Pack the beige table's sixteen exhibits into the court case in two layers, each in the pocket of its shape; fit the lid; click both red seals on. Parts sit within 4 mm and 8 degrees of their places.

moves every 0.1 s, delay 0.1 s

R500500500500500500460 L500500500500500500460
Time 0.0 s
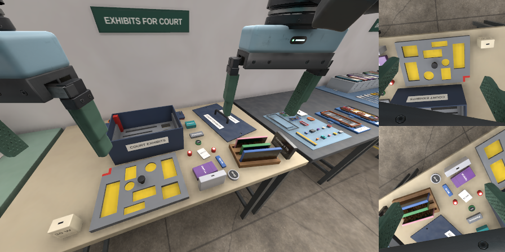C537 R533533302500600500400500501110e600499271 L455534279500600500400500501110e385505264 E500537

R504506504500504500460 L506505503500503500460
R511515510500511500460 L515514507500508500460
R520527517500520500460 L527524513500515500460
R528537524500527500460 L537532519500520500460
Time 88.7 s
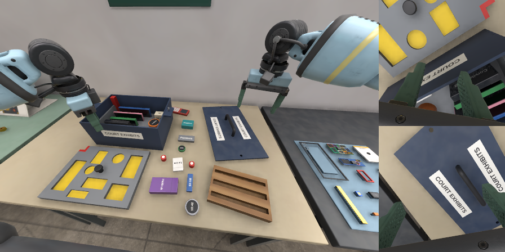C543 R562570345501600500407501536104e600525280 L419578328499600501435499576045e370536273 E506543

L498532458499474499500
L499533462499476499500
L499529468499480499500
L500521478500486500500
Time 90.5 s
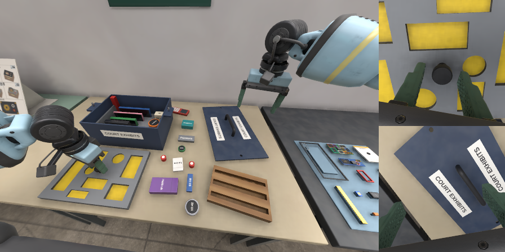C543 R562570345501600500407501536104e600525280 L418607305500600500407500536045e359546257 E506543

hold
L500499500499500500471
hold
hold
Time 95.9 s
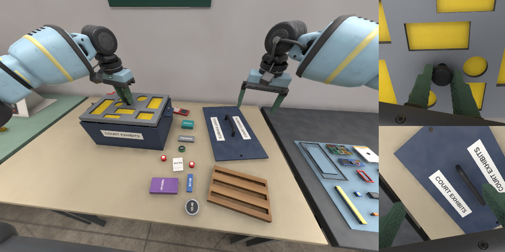C543 R562570345501600500407501536104e600525280 L434573363502600505407500537025e396532294 E506543

L499498500503500501500
L500504500
L502504498
L503501496
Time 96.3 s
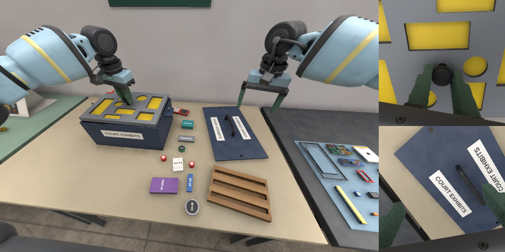C543 R562570345501600500407501536104e600525280 L434574363501600509407498537025e395533294 E506543

L502504497499500499500
L500508500497500498500
L500507499
L500502498498500500500
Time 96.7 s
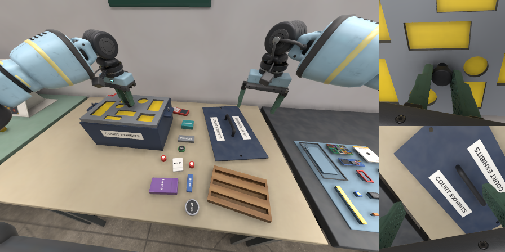C543 R562570345501600500407501536104e600525280 L435576363503600506407500537025e395534294 E506543

hold
hold
L499493498503500499500
L499487499506500497500
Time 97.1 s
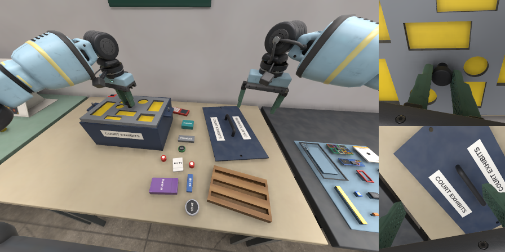C543 R562570345501600499407501536104e600525280 L435576363503600507407500537025e395534294 E506543

L499488499
L500495500
hold
hold
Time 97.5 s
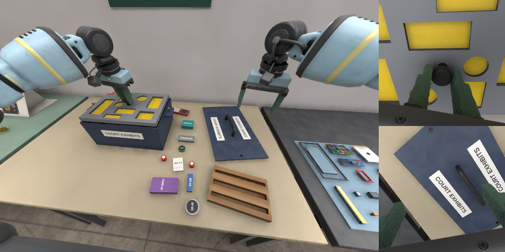C543 R562570345501600500407501536104e600525280 L435573363506599511407501537025e393534292 E506543

L499496500503500501500
L499495501504500502500
L499499501503500502500
L500504500
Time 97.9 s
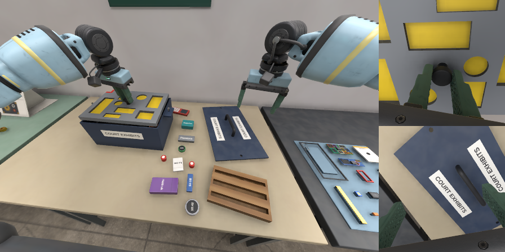C543 R562570345501600500407501536104e600525280 L434572363504599515407498537025e392533292 E506543

L501503498
L503501496
L502504497498500498500
L500508500496500498500
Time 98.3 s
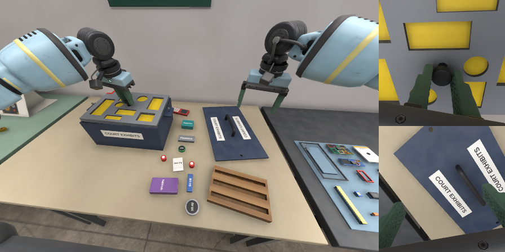C543 R562570345501600500407501536104e600525280 L435574363503599515407497537025e391534292 E506543

L500507500
hold
hold
L501498499500500500500
L501499499
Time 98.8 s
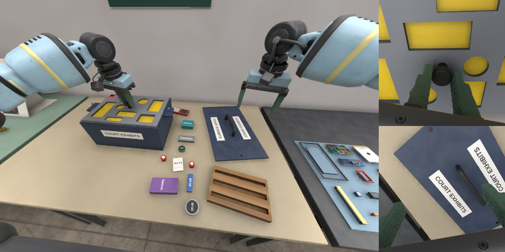C543 R562570345501600500407501536104e600525280 L435577363505599512407500537025e392536292 E506543

L500504500501500499500
L499510501502500499500
L499513501e496503498
L500512500
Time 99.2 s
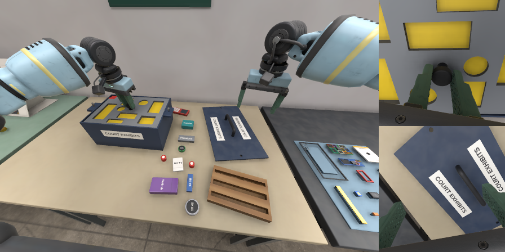C543 R562570345501600500407501536104e600525280 L434580363506599514407500537025e391537292 E506543

L500511500
L500511500
L500508500
L500505500500500500513
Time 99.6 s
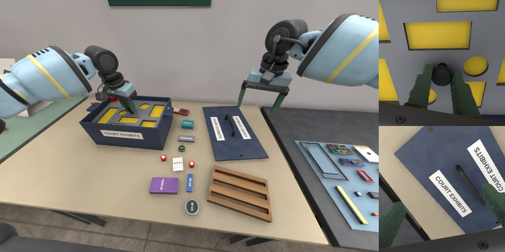C543 R562569345501600500407501536104e600525280 L435585363506599514407500537025e390538291 E506543

hold
hold
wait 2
L500501500
L500499500
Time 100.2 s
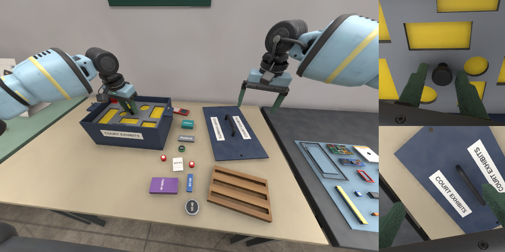C543 R562570345501600500407501536104e600525280 L435586363506599514407500537038e390539291 E506543

L501489499
L503480496500502500540
L510480489500506500540
L517485482499510501534
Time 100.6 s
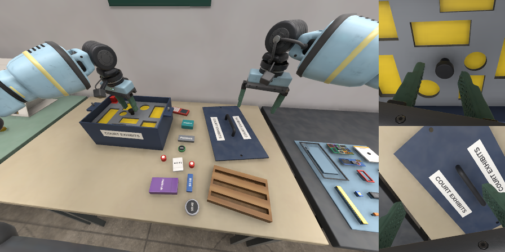C543 R562570345501600500407501536104e600525280 L436581362506599514408500539054e390537291 E506543

L528490472498515502500e500493499
L537494463498520502500e502492500
L542496457497524502500
L545496455497525501500
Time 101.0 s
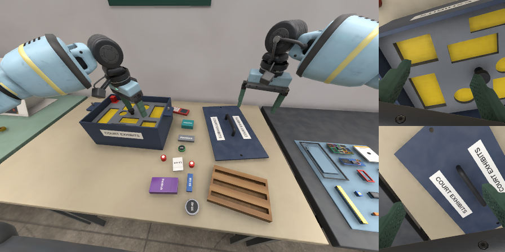C543 R562570345501600500407501536104e600526280 L449577348507599510421499561080e390535291 E506543

L545502453497525502500
L544500454498525502500
L543502455498525503500e521496511
L540506458498523503500e523494511
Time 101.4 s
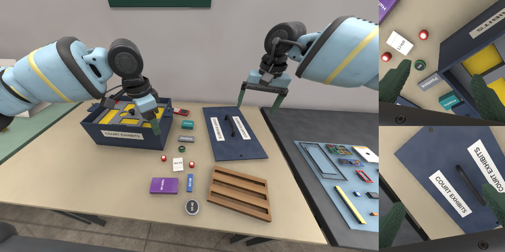C543 R562570345501600500407501536104e600525280 L469577328506600504450500587080e395535294 E506543

L537516462499520502500
L534527465499519502500
L532536467499519502500
L533541466499519502500
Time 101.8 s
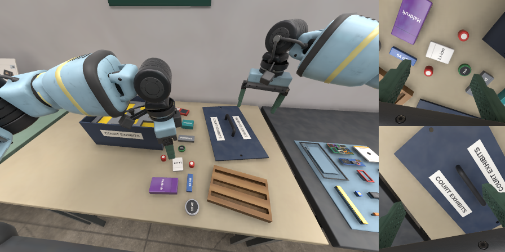C543 R562569345501600500407501536104e600525280 L485585311502600501480500598080e406534299 E506543

L531538469500517501500
L527532473500514501500
L518523480500510501500
L510513489500506501500
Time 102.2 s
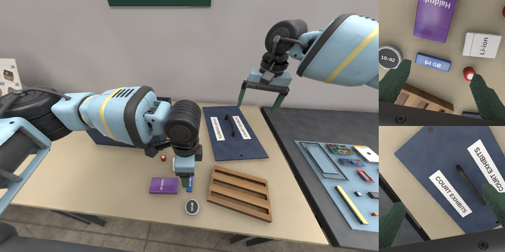C543 R562569345501600500407501536104e600525280 L497601298500600500504500600080e420543304 E506543

L505506495500503500500
hold
hold
hold
hold
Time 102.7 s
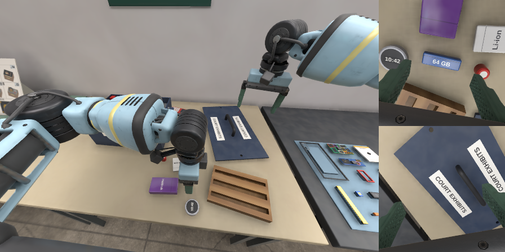C543 R562569345501600500407501536104e600525280 L499603296500600500508500600080e423545304 E506543

L500513500e500504500
L500525500e501511500
L500524500e501511500
L500517501e500508500
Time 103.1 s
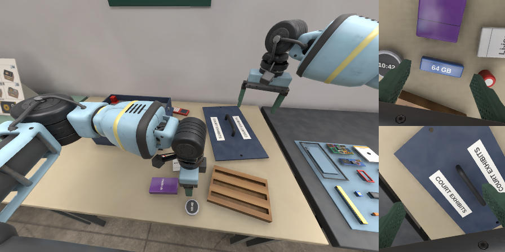C543 R562570345501600500407501536104e600525280 L499610296500600500508500600080e424547304 E506543

L500508501500500500500e500506499
L500503500e500502500
L500500500
L499500499500500500472
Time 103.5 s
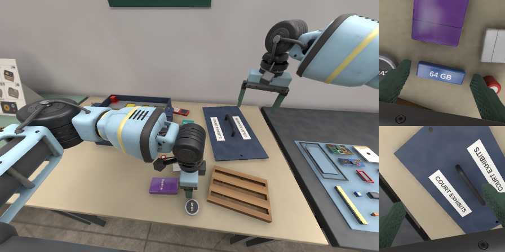C543 R562570345501600500407501536104e600525280 L499613296500600500508500600080e424549304 E506543

L500499500
hold
hold
hold
hold
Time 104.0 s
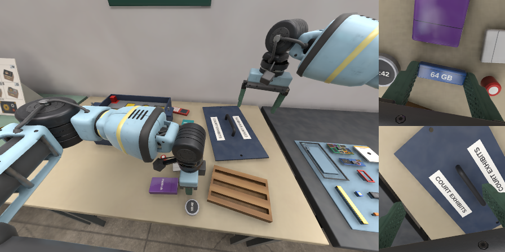C543 R562569345501600500407501536104e600525280 L499613296500600500508500600061e424549304 E506543

L499492501500499500500
L496482503500498500500
L489474507500494500500
L480471512500488500500
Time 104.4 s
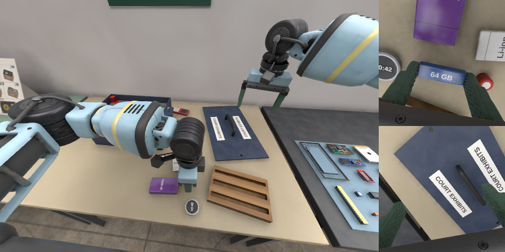C543 R562569345501600500407501536104e600525280 L498608297500600500505500600061e422547304 E506543

L469468519500482500500
L461467525499477500500
L457466527499474500500e460481485
L456467527500474501500e462480483
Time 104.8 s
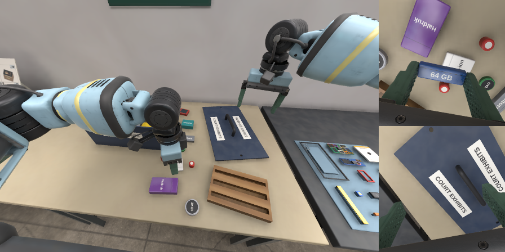C543 R562569345501600500407501536104e600525280 L483594306500600500475500597061e409541301 E506543

L455466528500473501500
L456467528500473500500
L457471528500474500500
L457477527500475501500
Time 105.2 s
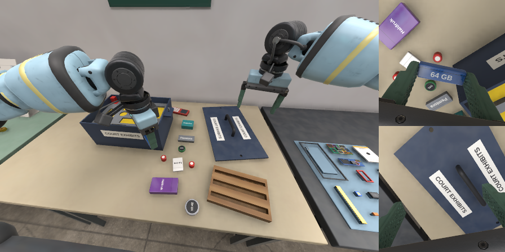C543 R562570345501600500407501536104e600525280 L464579318500600500439501579061e394534293 E506543

L454486530500473501500
L451495532500471500500e480499486
L449500533500470500500e483500487
L451500532500471501500e488502490
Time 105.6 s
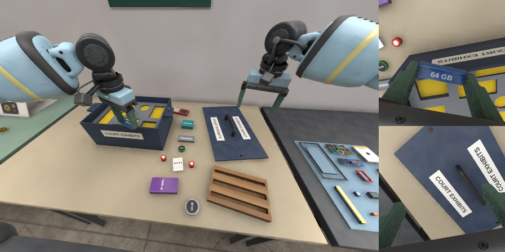C543 R562570345501600500407501536104e600525280 L443575332500600499411501546061e384533287 E506543

L460503526500476501500e493503493
L470507519501482501500e494502495
L481513512501489500500
L491519506500495500500
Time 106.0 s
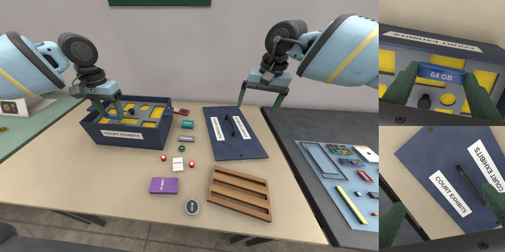C543 R562570345501600500407501536104e600525280 L427576342500600499401500514061e380533283 E506543

L497520503500498500500
L500516501
L500508500
hold
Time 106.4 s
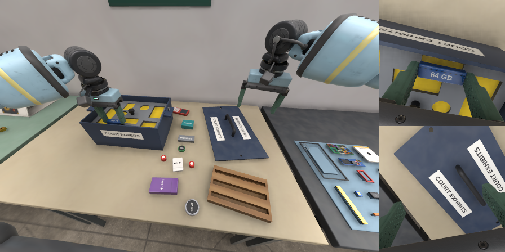C543 R562570345501600500407501536104e600525280 L425584343500600499401500511061e379537283 E506543

L500500500
hold
L501501500
L501506500
L500510500500500501500
L500510501
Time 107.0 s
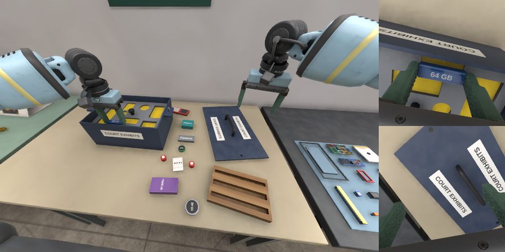C543 R562570345501600500407501536104e600525280 L425585343500600499401500512061e379537283 E506543

L500506501
L500505500
L500505499
hold
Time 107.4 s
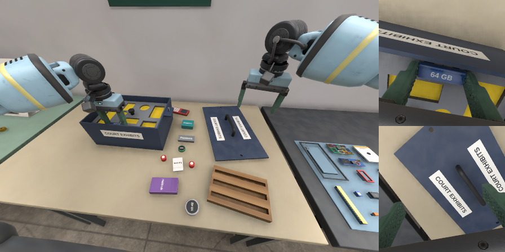C543 R562570345501600500407501536104e600525280 L425589343499600499401499511061e379539283 E506543

hold
hold
hold
L500501500
L499501500
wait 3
L500501500500500500510
L500501500500500500506
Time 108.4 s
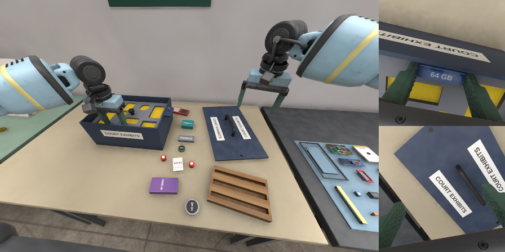C543 R562570345501600500407501536104e600525280 L425589343499600499401499511061e379539283 E506543

hold
L501499500
L501490500
L501479499
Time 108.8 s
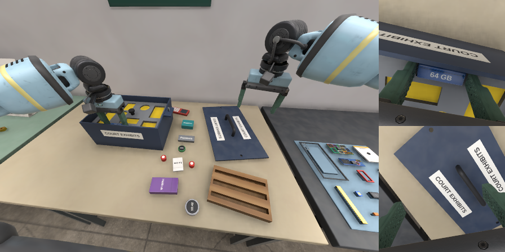C543 R562570345501600500407501536104e600525280 L425589343499600499401499511067e379539283 E506543

L503474496500503500500
L507475493500506500500e502487500
L516483485500513500500
L525491476500521500500
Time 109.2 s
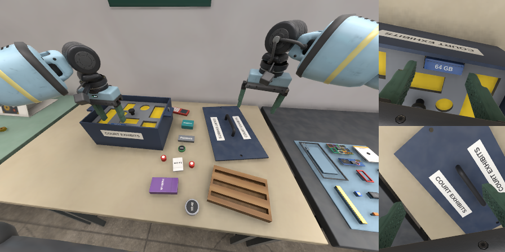C543 R562570345501600500407501536104e600525280 L427580342499600499401499516067e380536283 E506543

L535498467500528501500
L542500462500533500500
L542507461499534500500e507499507
L540514462499533500500
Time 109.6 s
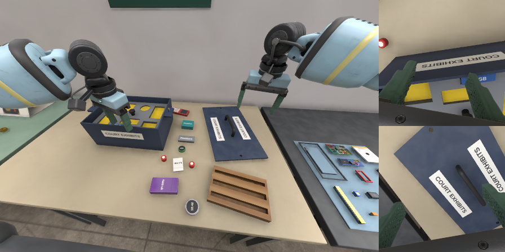C543 R562571345501600500407501536104e600525280 L441578328499600500416499554067e381535284 E506543

L539522463499532500500
L540528463500532499500
L539532462499531499500
L538531463499531500500e526511518
